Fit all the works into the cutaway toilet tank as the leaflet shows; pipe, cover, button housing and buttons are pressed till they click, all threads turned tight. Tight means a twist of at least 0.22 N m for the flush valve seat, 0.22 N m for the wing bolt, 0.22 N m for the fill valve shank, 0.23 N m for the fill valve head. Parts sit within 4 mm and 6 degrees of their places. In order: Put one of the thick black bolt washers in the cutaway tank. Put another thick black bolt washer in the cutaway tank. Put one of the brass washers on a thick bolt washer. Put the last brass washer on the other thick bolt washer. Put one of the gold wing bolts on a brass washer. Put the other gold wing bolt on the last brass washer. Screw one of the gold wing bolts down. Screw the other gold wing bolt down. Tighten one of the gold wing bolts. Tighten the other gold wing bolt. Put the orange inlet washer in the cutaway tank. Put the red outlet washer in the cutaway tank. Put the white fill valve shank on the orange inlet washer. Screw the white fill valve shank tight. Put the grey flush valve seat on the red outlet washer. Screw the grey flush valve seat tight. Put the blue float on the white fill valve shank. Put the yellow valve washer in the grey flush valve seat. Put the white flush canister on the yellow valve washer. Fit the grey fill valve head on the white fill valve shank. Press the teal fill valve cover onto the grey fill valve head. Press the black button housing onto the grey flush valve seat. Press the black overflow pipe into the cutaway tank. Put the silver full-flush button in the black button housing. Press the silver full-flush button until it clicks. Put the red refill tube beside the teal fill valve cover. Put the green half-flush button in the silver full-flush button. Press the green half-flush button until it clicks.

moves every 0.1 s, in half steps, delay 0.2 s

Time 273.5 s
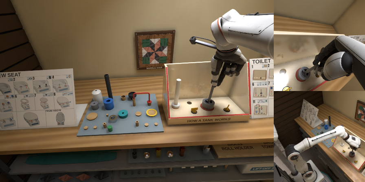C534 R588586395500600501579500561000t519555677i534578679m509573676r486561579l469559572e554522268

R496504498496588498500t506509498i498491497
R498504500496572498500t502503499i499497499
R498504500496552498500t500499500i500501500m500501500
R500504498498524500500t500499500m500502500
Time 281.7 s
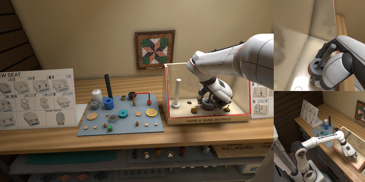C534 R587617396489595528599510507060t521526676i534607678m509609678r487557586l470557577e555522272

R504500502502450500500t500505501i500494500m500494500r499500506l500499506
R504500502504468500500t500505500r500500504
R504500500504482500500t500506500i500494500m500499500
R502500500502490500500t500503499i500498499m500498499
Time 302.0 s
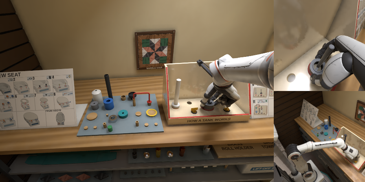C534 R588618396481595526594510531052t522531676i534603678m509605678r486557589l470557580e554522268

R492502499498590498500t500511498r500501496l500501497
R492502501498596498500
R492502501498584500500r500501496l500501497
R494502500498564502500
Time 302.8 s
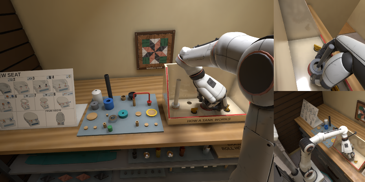C534 R587618396513595530575510434051t522530676i534603678m509604678r486558581l469559573e554526297

Rt500509499i499494499m500494499r500501499
Rt500504499i500498499m500498499
Rt500499500i500501500m500501500r500499500
R500500498500484500500t500499500i500501500
R502500498500460500500t500498500i500501500m500501500
R506500498500430502500t500498500i500502500m500502500
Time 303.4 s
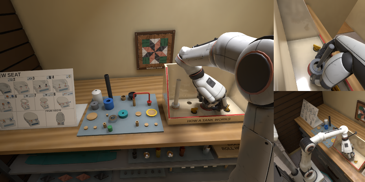C534 R587618396513595530576510435054t522529676i534604678m509606678r486560580l469560572e554526295

R508502497500410502500t500496500i500503500m500504500
R508500497502404500500t500497500
R508500499502410500500i500502500m500501500r500499503l501498503
R506500500502420500500m500499500l501497504
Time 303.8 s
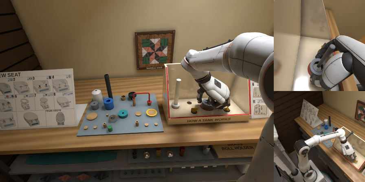C534 R587618396495595531598510485060t522526676i534607678m509609678r486559580l468560572e555522276

R506500500502432500500t499499500r500499508l501496505
R506500501502444500500t499503501i499496500m500496500r500499511l501498510
R506500501502462500500t499505501i499494500m500494500l501499508
R504500500502478500500t500505500i500494500m500494500
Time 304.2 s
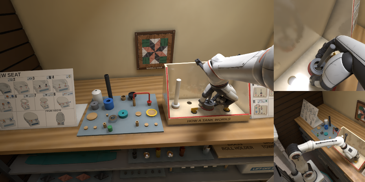C534 R587618396479595523591511540062t522525676i534608678m509609678r486557586l469556578e554522267

R502500500502488500500t500506500i500494500m500499500
R500502500t500504499i500498499m500498499
R500502500502508500500t501508498i499496499m500495498r500500497l500500498
R498502498500524502500t501513498i499494499m500493498r500500496l501501496
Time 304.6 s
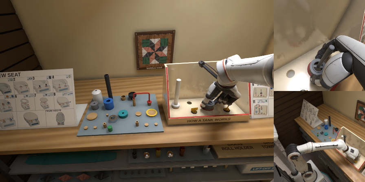C534 R588618396476595520583510555053t521529677i534603679m509605679r486557593l470555584e553522267

R496502496500540502500t501513498i499494499r500500496
R496502496500554500500i499493499m500493498r500500496l501501496
R494502497498568498500r500500496l501501497
R494502499498578498500r500501496l501501497
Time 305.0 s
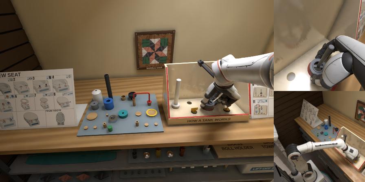C534 R588618396479595525593511536052t521531677i534603678m509605678r486557589l470556581e554522268

R494502499498586500500r500501496l500501497
R492502499498596500500
R492502501498590500500t500507499i500496499m500496499r500500499
R492502501498574500500t500501500i500499500m500499500r500500502l501499502
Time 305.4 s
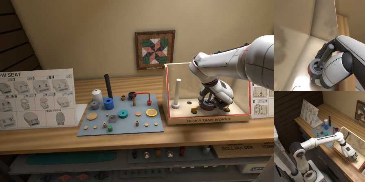C534 R588617396497594533597511477052t521531677i534603678m509604678r486558584l470558576e554523283

R496502500498540500500t500499500i500501500m500501500
R500502500498492500500t500498500i500502500m500502500
R504502498498450502500t500498500i500502500m500502500
R508500497500418502500t500497500i500502500m500502500
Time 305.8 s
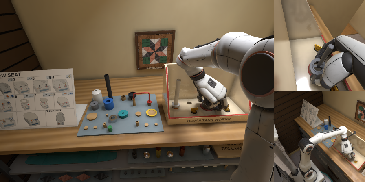C534 R587618396512594531579510439055t521529677i534605679m509606678r486558586l470557578e554525293

R508500497500404502500t500497500i500503500m500504500
R506500498502408500500t500497500m500502500r500500502l500500501
R506500500502414500500m500500499r500500503l500500502
R506500500502426500500m500498500l500500502
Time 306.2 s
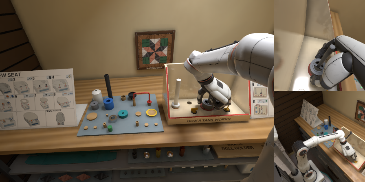C534 R587618396491595530599511495061t521526677i534608678m509610678r486558586l470557578e555522274

R506500501502438500500t500502500i500497500r499499506l500499506
R506500501502456500500t500506499i500494499m500495500
R504500500502470500500t500506500i500494500m500495500
R502500500502484500500t500505500i500494500m500495500
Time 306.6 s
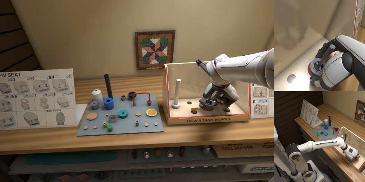C534 R587618396477595522589511545060t521526677i534607678m509608678r486557592l469556583e554522267

R502500500502492500500t500499500i499499500m500499500
R500502500502504500500t500505499i499498499m500497499r500501498l501500498
R498502498502516500500t500510498i499496499m500495498r500500496l501501496
R496502496500534500500t501512498i499495499r500500496
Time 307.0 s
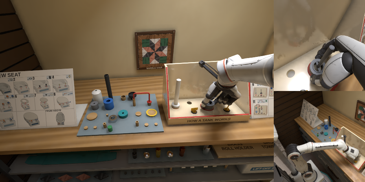C534 R588618396475595520583510555054t522528677i534603678m509605678r486557593l469556585e553522267

R496502496498548500500t501513498i499493499m500493498r500500496l501501496
R496502496498560500500t501511498r500501496l501501497
R496502496500572500500r500501496l501501497
R494502499500580498500r500501496l500501497
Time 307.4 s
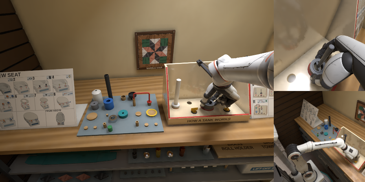C534 R588618396481595526595510530052t522531676i534603678m509605678r486557588l470557580e554522269

R492502499498588500500t500511498r500501496l500501497
R492502501496594500500t500509499i499494499m499494499
R492502501496584500500t500503500i500498500m500498500r500500501l501500500
R494502500498560500500t501500500i500501500m500501500r500499503l500499502
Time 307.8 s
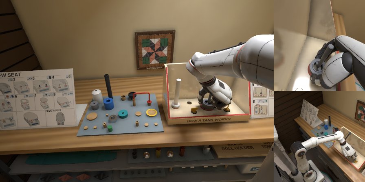C534 R587617396501594533594510468052t522531676i534603678m509605678r486558583l469559576e554524286

R498504500498514502500t500499500i500501500m500501500
R502502498498468502500t500498500i500502500m500502500r500500501
R506502498500430502500t500497500i500502500m500502500l501500500
R508502497500408502500t500497500i500503500m500503500
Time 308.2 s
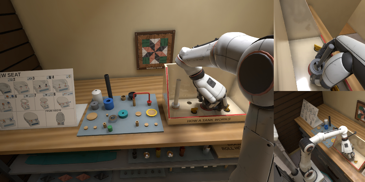C534 R587618396510595530581510442055t522529677i534605678m509606678r486557586l469558577e554525292

R508500497502404502500m501503500
R508500499502408500500m501503500
R506500500502418500500
R504500500502432500500
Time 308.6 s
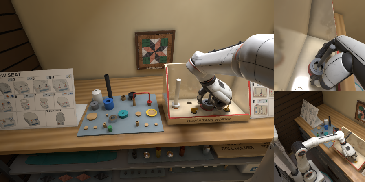C534 R587618396489595529599511503061t522526677i534608678m509609678r486557586l469558577e555522272

R504500502504446500500t499504500i500495500m499496500r500500508l501498507
R506500501504462500500t499505500i500494500m499495500
R504500500502476500500t499505500i500494500m499495500
R502500500502488500500t499500500i500498500m500499500
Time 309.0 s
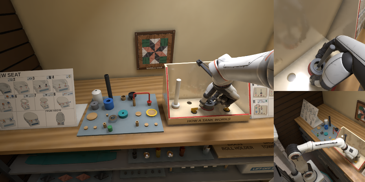C534 R587618396477595521587511548057t522528677i534605678m509608678r486557590l470556581e554522267

R500500500502498500500t500505499i499496499m500498499r500500499
R500500498500510500500t500510498i499494499m500496499r500500496l500500496
R500502498500524500500t501513497i499493498m500494498l501500496
R498502496500542500500t501512498r500500496
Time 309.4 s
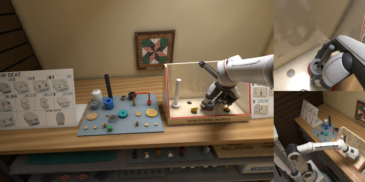C534 R588618396475595520584510553053t522530677i534603678m509606678r486557593l470556584e553522267

R496502496500554500500t501513498i499492499m500494499r499500496l501501496
R496500496500566500500t500512498i499492499r499500496
R496500496498576500500r500501496l500501497
R494502499498584500500r500501496l500501497
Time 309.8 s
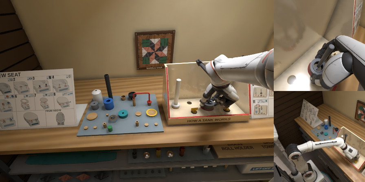C534 R587618396483595528597510523052t522531676i534603678m509606678r486557587l470557578e554522270

R494502499498592500500
R492502499498590500500r500501496l500501497
R494502500496574500500
R496502498498548500500
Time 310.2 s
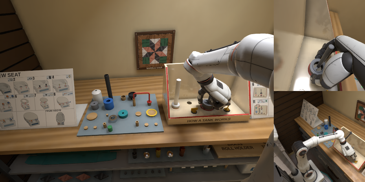C534 R587618396504594533591510459052t522531676i534603678m509605678r486558583l470558575e554524289

R498502498498522502500r499502499l500501499
hold
hold
Rt501510499i499494499m500495499r500501499
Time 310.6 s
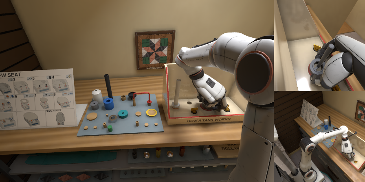C534 R587618397513595529574510434052t522531676i534603678m509605678r486559580l469559573e554526297

R498500496500496500500t500504500i500498500m500498500
R500500496500478500500t500499500i500501500m500501500r500499500
R504502496500452500500i500501500m500501500
R506502496500424502500t499498500i500501500m500502500
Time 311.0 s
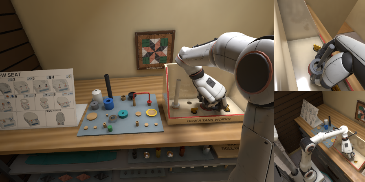C534 R587618396512595530578510439054t522530677i535604679m509606678r486560580l469560572e554526295

R508502497500406502500t499498500i500502500m500502500
R508500497502404502500t500496500i500504500m500504500
R506500498502408500500t500497500i500503500m500504500
R506500500502420500500m500504500
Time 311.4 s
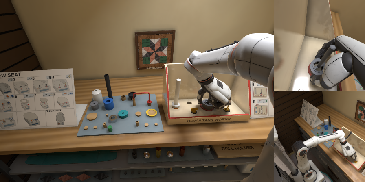C534 R588618396491595530599511496059t521527677i535607679m509608678r486559580l469559572e555522276

R504502500502434500500m500502500
R504502500504446500500t500506500i499493499m500495500r500498514l501496512
R504500500504462500500
R504500500502478500500i499493500m500495500
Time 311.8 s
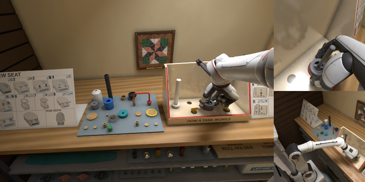C534 R587618396477595522589511545060t521526677i534606678m509610678r486558583l469558575e554522267

R502500500502488500500t500499500i500499500m500495500
R500502498502498500500m500499500
R500502498502512500500t500505499i500497499m500498499r500500499
R498502496500526500500t500511498i499494499m500497499r500500496l501501497
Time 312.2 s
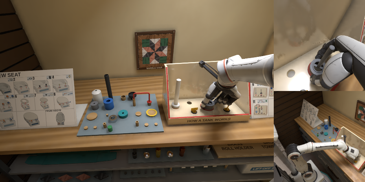C534 R588618396475595520583511554055t522528677i534604678m509605678r486557594l469555584e553522267

R496502496500542500500t501514498i499493499m500494498l501501496
R496502496500556500500t501512498i499493499r500500496
R496502496498568500500i499492499m499493498r500500496l501501496
R494502499498576500500r500500496
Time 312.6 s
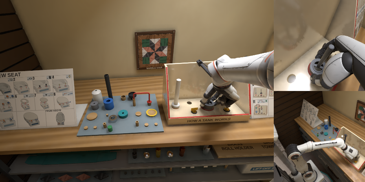C534 R588618396482594527596510528052t522531677i534603678m509606678r486557590l470556581e554522268

R494502499498584500500r500501496l501501497
R492502499498592500500r500501496l500501497
R492502501498590500500t500506499i499496499m500497499r500500499l500500499
R492502501496572500500t500501500i500501500m500501500r500499502l500499502
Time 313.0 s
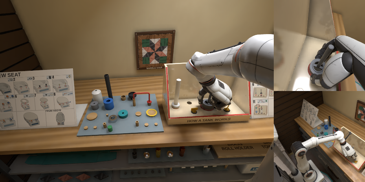C534 R587618396502594533594510466052t522530677i534603678m509605678r486558585l470558577e554523284

Rt500499500i500501500m500501500
R500502498498486502500t500499500i500502500m500502500
R506502496500444502500t500498500i500502500m500502500
R508502497500416502500t500497500i500502500m500503500
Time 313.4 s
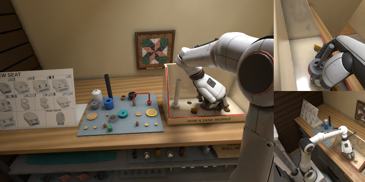C534 R587618396510595530581509443055t522529677i534605679m509607678r486557587l470557578e554525294

R508502497500404502500t500497500i500502500m500502500
R508500497502406502500t500497500i500503500m500501500r500500501l501500501
R508500499502414502500
R506500500502426500500i500501500
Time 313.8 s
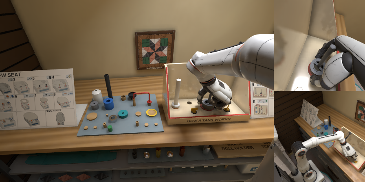C534 R587618396489595529599511504061t522526677i534608679m509609677r486557587l470557579e555522274

R504500500504440500500t500502500i499497500m500500501r499500506l500499506
R504500502504456500500t500505500i499494500m500496501
R504500502502472500500i500493499m500495500l500499504
R502502500502484500500t500504500i500493500m500495500
